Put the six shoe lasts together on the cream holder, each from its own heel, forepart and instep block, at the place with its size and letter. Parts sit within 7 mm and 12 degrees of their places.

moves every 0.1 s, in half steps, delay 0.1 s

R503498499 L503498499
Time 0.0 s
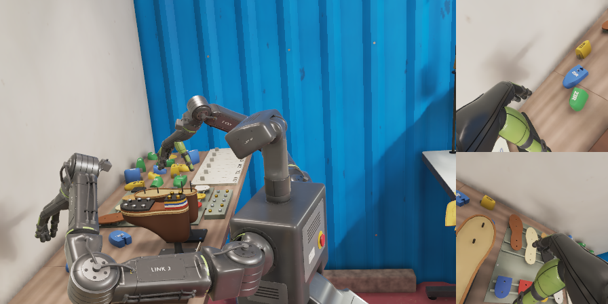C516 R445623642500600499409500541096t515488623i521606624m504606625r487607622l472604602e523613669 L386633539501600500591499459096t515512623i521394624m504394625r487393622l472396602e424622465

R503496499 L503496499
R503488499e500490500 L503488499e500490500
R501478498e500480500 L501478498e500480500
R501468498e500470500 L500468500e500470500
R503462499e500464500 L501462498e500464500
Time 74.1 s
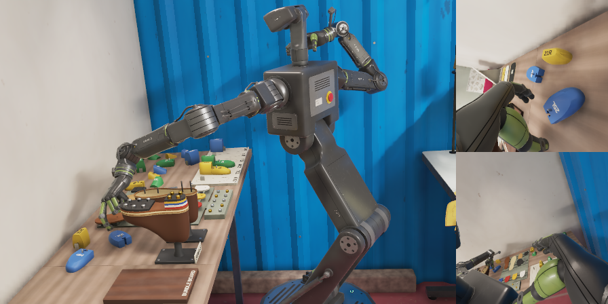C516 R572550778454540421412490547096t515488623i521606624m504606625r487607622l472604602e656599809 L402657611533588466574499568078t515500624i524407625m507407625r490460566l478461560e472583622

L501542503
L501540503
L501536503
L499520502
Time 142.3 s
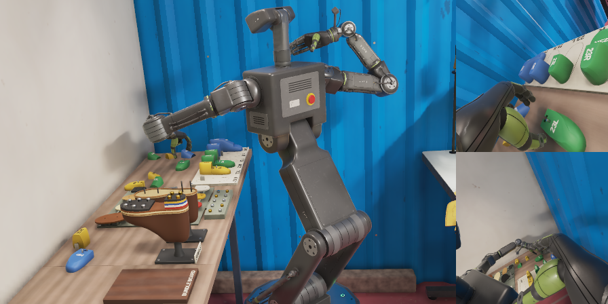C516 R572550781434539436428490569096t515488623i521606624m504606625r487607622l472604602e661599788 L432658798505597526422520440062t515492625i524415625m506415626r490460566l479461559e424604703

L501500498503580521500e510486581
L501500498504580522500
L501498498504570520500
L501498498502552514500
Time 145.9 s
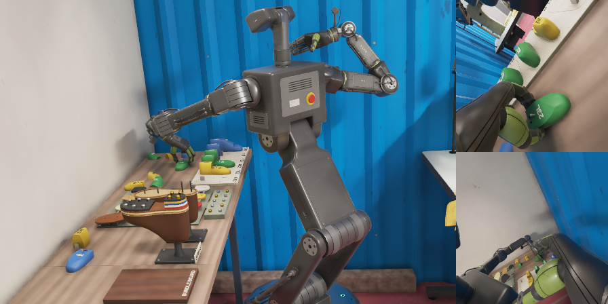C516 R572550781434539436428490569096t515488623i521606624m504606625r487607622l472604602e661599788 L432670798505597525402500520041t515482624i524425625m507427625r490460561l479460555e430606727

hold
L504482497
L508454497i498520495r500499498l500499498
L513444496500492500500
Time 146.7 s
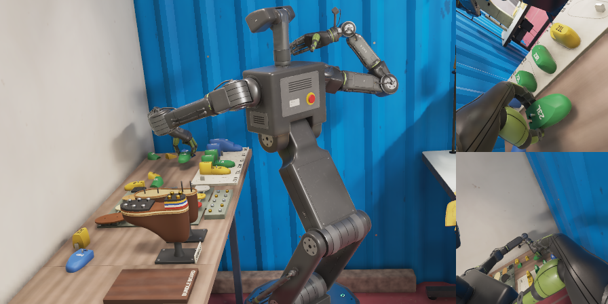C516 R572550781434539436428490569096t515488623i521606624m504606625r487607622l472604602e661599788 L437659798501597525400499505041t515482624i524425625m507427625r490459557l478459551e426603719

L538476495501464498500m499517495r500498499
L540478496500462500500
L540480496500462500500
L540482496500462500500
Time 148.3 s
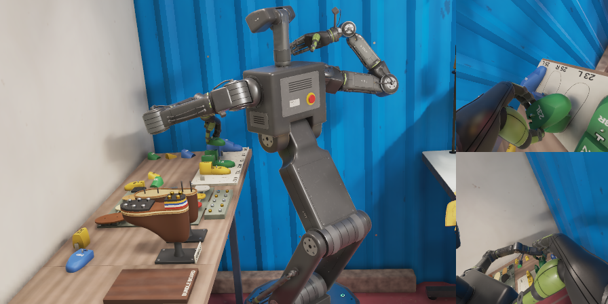C516 R572550781434539436428490569096t515488623i521606624m504606625r487607622l472604602e661599788 L468644796477597512453499412041t515482624i524425625m507427625r490457555l478459551e423598708

L523500498500462500500
L523516498498468499500
L530540497498478499500
L530560495500488500500
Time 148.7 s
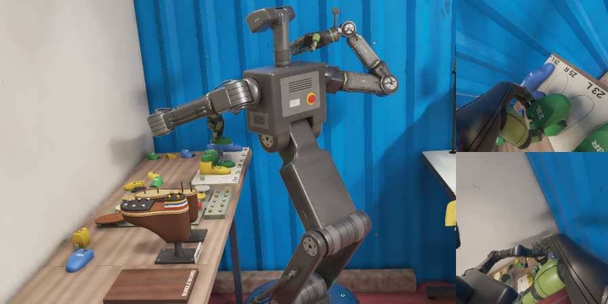C516 R572550781434539436428490569096t515488623i521606624m504606625r487607622l472604602e661599788 L475647795475597504480499402041t515482624i524425625m507427625r490457555l478459551e427606718

L517566497
L506552496500498500500
Le503506499
L499502497
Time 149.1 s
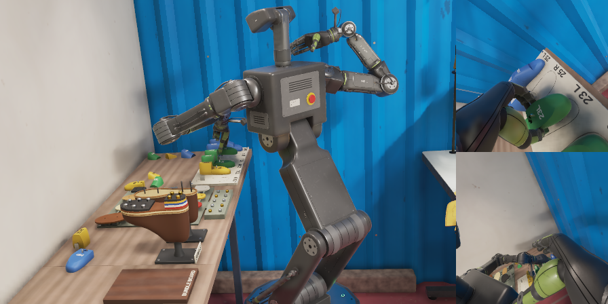C516 R572550781434539436428490569096t515488623i521606624m504606625r487607622l472604602e661599788 L478658795475597503484499401041t515482624i524425625m507427625r490457555l478459551e430612718

L498498499
hold
L496500498501500498500
L494502499
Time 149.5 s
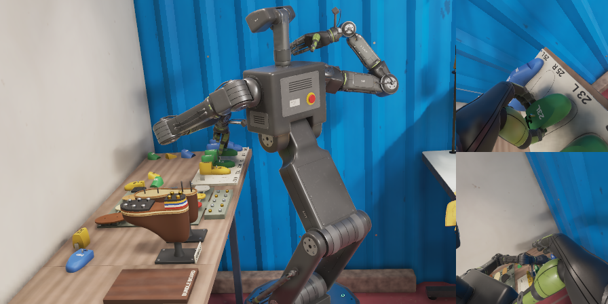C516 R572550781434539436428490569096t515488623i521606624m504606625r487607622l472604602e661599788 L478659795475597503484499401041t515482624i524425625m507427625r490457555l478459551e429611718

L488504501501498498500
L488504501502498496500
L494506499
L496510498
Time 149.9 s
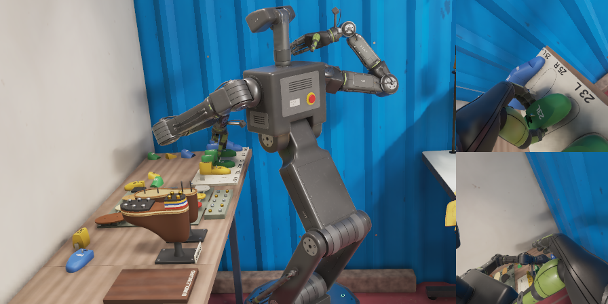C516 R572550781434539436428490569096t515488623i521606624m504606625r487607622l472604602e661599788 L477660795477597503485500401041t515482624i524425625m507427625r490457555l478459551e429612716

L498510499
L496510498
L496512498
L496514498
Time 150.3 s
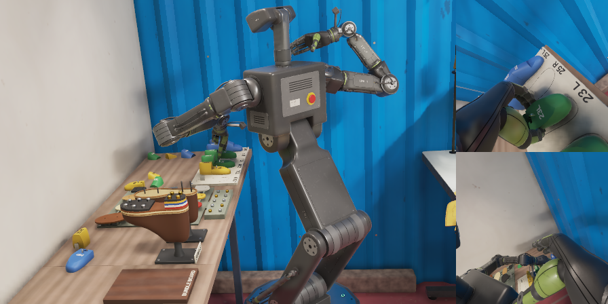C516 R572550781434539436428490569096t515488623i521606624m504606625r487607622l472604602e661599788 L477662795477597504485500401041t515482624i524425625m507427625r490457555l478459551e429613715

L496516498
L496518498
L496520498
L496520498
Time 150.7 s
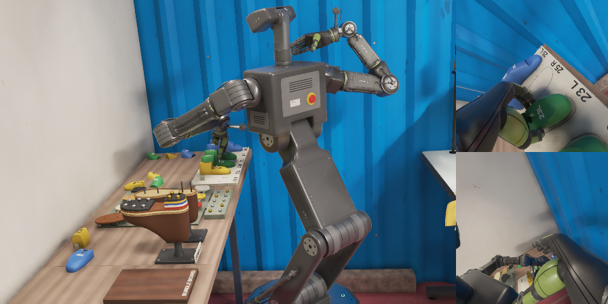C516 R572550781434539436428490569096t515488623i521606624m504606625r487607622l472604602e661599788 L477664795477597504485500401041t515482624i524425625m507427625r490457555l478459551e430614715

L495520497
L495518497
L495520497
L495520497
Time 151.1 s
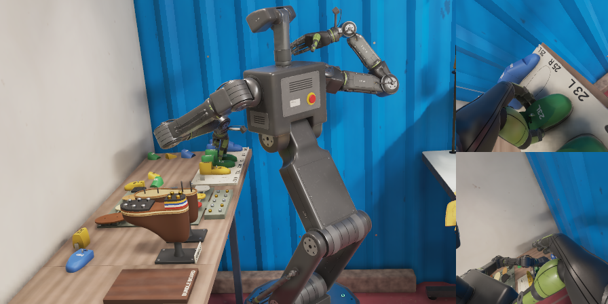C516 R572550781434539436428490569096t515488623i521606624m504606625r487607622l472604602e661599788 L477666795477597504485501401041t515482624i524425625m507427625r490457555l478459551e430615715

L495522497
L495524497
L497500501500500500500
L496498500498500499500
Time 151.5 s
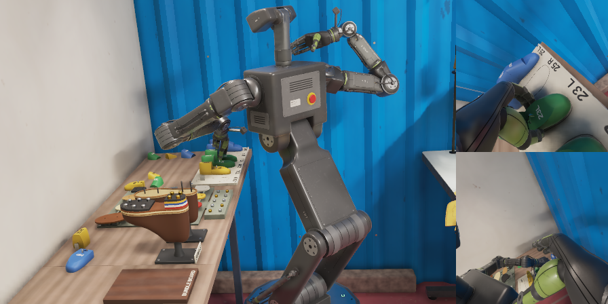C516 R572550781434539436428490569096t515488623i521606624m504606625r487607622l472604602e661599788 L477667795476597504485501401041t514483624i523426625m506427625r490457555l478459551e431616714

hold
hold
hold
hold
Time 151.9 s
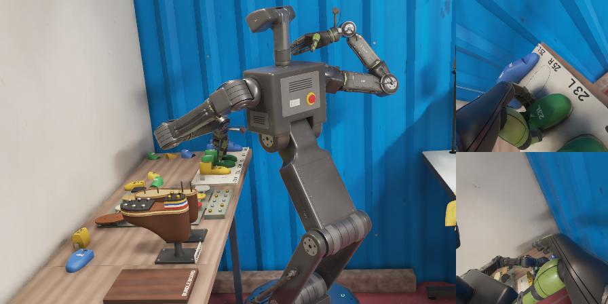C516 R572550781434539436428490569096t515488623i521606624m504606625r487607622l472604602e661599788 L477667795477597504485500401041t515483624i524426625m506428625r490457555l478459551e431615715

L496502498t502470492i499515496m499514495
Lt501488498i499506499m500505498
L496500496t500501500i500499500m500499500
Lt500503500i500497500m500497500
L496500498t500505500i500496500m500496500
Lt500508500i500491500m500491500r500501502l500501501
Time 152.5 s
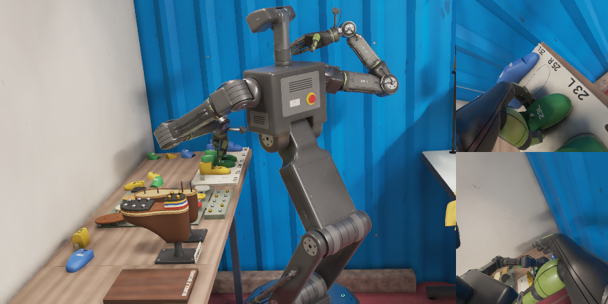C516 R572550781434539436428490569096t515488623i521606624m504606625r487607622l472604602e661599788 L477667795477597504485500401046t515485624i524423625m507425625r490457555l478459551e430615714

L500498500500500500500t500505500i500494500r500502506l500502505
Lt500502500i500497500m500495500r500502504l500501504
Lt500499500i500501500m500499500r500501507l501501506
Lr500501505
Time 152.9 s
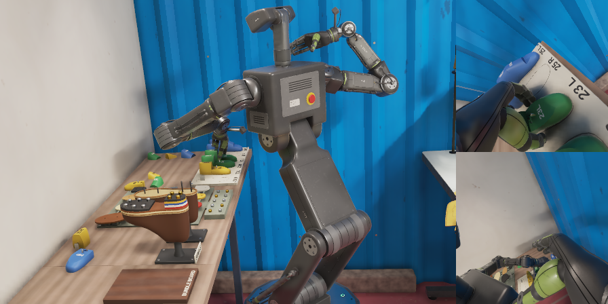C516 R572550781434539436428490569096t515488623i521606624m504606625r487607622l472604602e661599788 L476667795477597503485500401059t515491624i524416625m507417625r490459560l478460554e430615715

L499494497t500499500r500501505l501501504
L499472497r500500502l500500502
L497446496r500500501
L486430488500504500500
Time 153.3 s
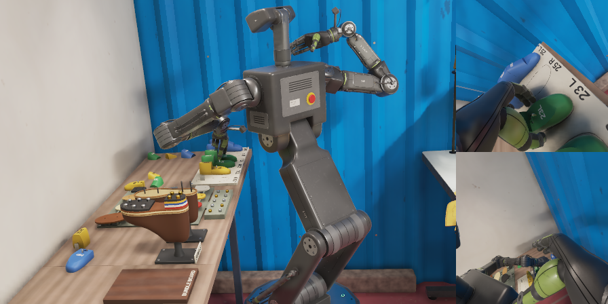C516 R572550781434539436428490569096t515488623i521606624m504606625r487607622l472604602e661599788 L477664795477597504485500401058t515490624i524417625m507417625r490460566l479461559e430614715

L473426478500510500500
L467444472500520500500
L466468469500530500500
L459486466499536502500
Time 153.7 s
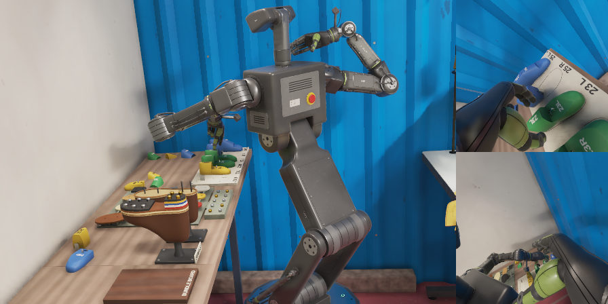C516 R572550781434539436428490569096t515488623i521606624m504606625r487607622l472604602e661599788 L472651792477597505478500403058t515490624i524417625m507417625r490460566l478461559e425605709

L454494463499538502500
L447500458498538499500
L444504456498538499500
L444508456500538500500
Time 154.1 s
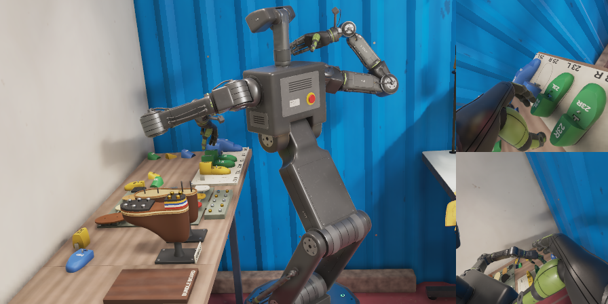C516 R572550781434539436428490569096t515488623i521606624m504606625r487607622l472604602e661599788 L462649784479597511452500412058t515490624i524417625m507417625r490460566l478461559e422597693

L446510457500538500500
L445510459500538500500
L446510460500538500500
L447510458500538500500
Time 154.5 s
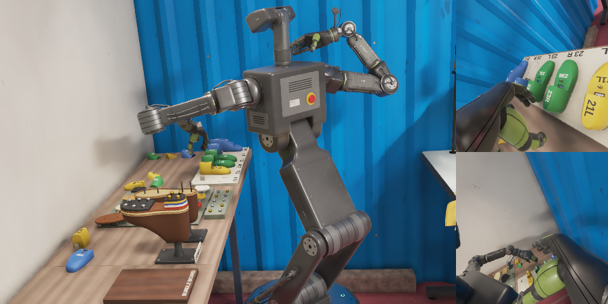C516 R572550781434539436428490569096t515488623i521606624m504606625r487607622l472604602e661599788 L450651775483597517430500429058t515490624i524417625m507417625r490460566l478461559e424591680

L449508459500540500500
L449510459500540500500
L448510460500538500500e501494494
L446510460500538500500
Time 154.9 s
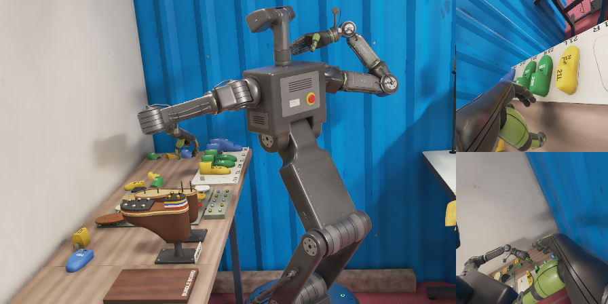C516 R572550781434539436428490569096t515488623i521606624m504606625r487607622l472604602e661599788 L439653766489597522412501452058t515490624i524417625m507417625r490460566l478461559e425590674

L446508460502538501500
L448510460499538502500
L446508460499538502500
L446508461499538502500
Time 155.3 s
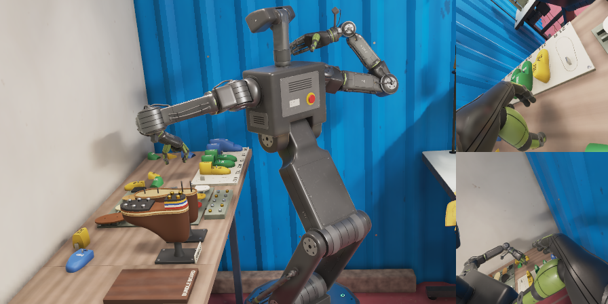C516 R572550781434539436428490569096t515488623i521606624m504606625r487607622l472604602e661599788 L428655757495597525403501478058t515490624i524417625m507417625r490460566l478461559e425590675

L448510460500538500500
L448510460499538502500
L447510462499536502500
L454508468499532502500
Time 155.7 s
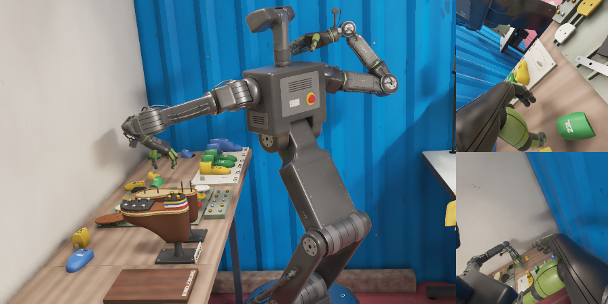C516 R572550781434539436428490569096t515488623i521606624m504606625r487607622l472604602e661599788 L416657748502597526400501506058t515490624i524417625m507417625r490460566l478461559e424592679

L464506473499526502500e496500521
L479502485500516500500e498496513
hold
L501500498499500502500
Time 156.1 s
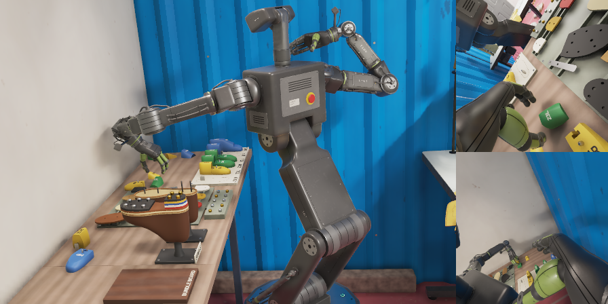C516 R571550781434540436428490569096t515488623i521606624m504606625r487607622l472604602e661599787 L408659743507596525403501525058t515490624i524417625m507417625r490460566l478461559e423592683

hold
hold
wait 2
L501498503
L501500503
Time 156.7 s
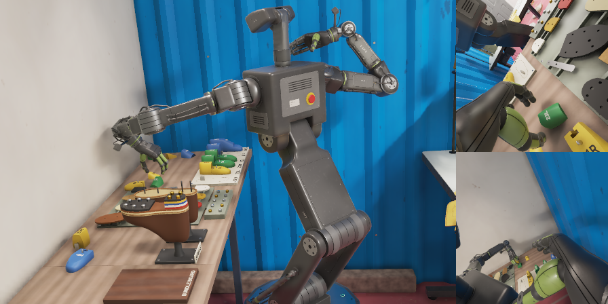C516 R571550781434539436428490569096t515488623i521606624m504606625r487607622l472604602e661599788 L408659742507597525403500525058t515490624i524417625m507417625r490460566l478461559e423592683

hold
hold
hold
L502510501
L504524502
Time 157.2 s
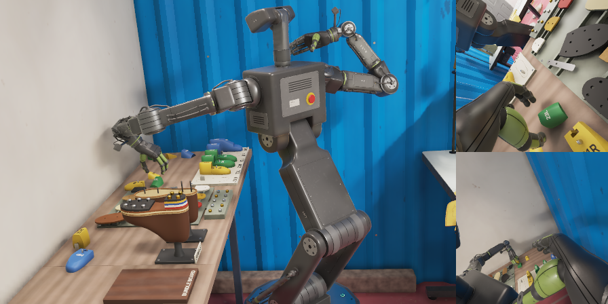C516 R571550781434539436428490569096t515488623i521606624m504606625r487607622l472604602e661599788 L408659743507597525403500525058t515490624i524417625m507417625r490460566l478461559e423593684

L504532502
L502534501500502500500
L500536500
L502534501
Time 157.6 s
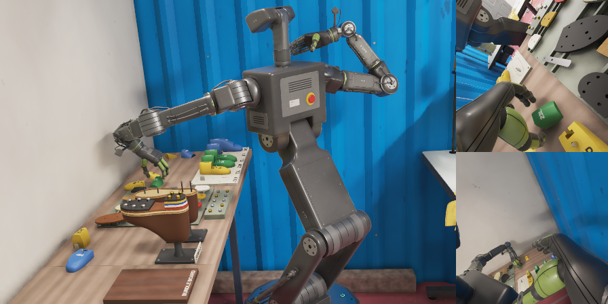C516 R572550781434539436428490569096t515488623i521606624m504606625r487607622l472604602e661599788 L409666743507597525403500526058t515490624i524417625m507417625r490460566l478461559e423595685

L501518498
L501504498
hold
hold
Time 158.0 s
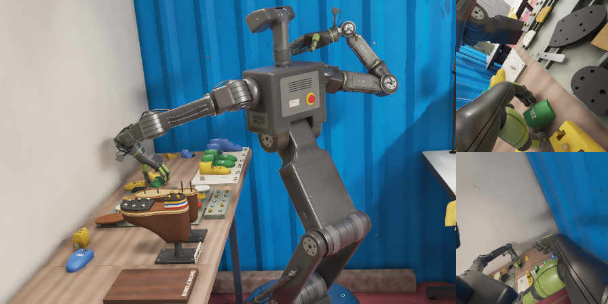C516 R571550781434539436428490569096t515488623i521606624m504606625r487607622l472604602e661599788 L409671743507597525403500526058t515490624i524417625m507417625r490460566l478461559e423597687

hold
Lt500494500i500506500m500506500
Lt500488500i500512500m500512500
Lt500488500i500512500m500512500
Lt500489500i500512500m500512500
Lt500503500i500501500m500505500
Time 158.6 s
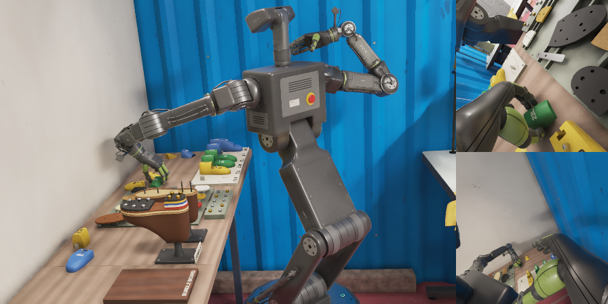C516 R571550781434539436428490569096t515488623i521606624m504606625r487607622l472604602e661599788 L409670743507597525403500526038t515481624i524427626m507427625r490460566l478461559e423597687

Lt501497499i499502499m500501499
Lt502489498i499503499m500502498r500500498l501500498
Lt502482497i499507499m499504498r500500497
Li499508498m499505498l501500497
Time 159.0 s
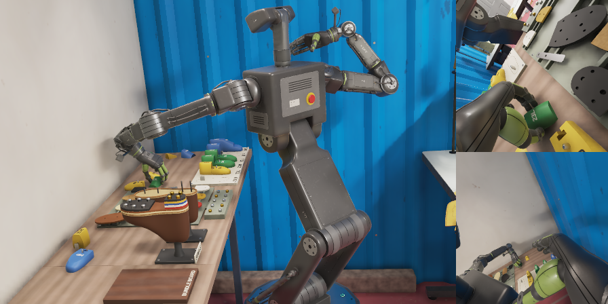C516 R572550781434539436428490569096t515488623i521606624m504606625r487607622l472604602e661599788 L409670743507597525403500526037t515481624i524429625m507430625r490460565l479461559e423597687

Lt501484497i499510498m499508498r500500497
Lm500508498r500500497l501500498
Li499510498r500500497l500500498
Lr500500497l500500498
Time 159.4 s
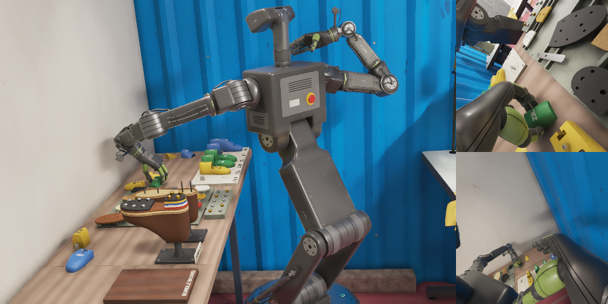C516 R572550781434539436428490569096t515488623i521606624m504606625r487607622l472604602e661599788 L409670743507597525403500526035t515480624i524429625m506430625r490460561l479461555e423597687

L500496500
L502472501r500499497l500499498
L505448503500498500500
L515440510500490500500
L529446519500480500500r499499499l500499499
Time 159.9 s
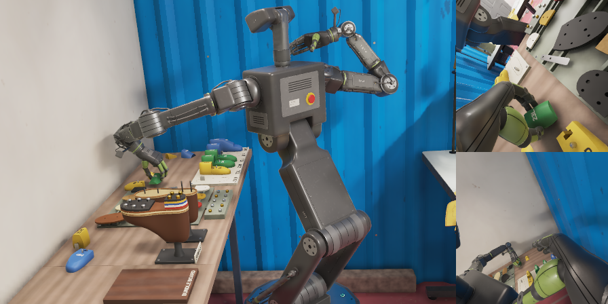C516 R571550781434539436428490569096t515488623i521606624m504606625r487607622l472604602e661599788 L409665743507597525403500526035t515480624i524429625m506431625r490459558l479460553e423595685

L537458525500472500500
L539468529500466500500e503478472
L546476532501464498500r500499499l500499499
L553480538501464498500
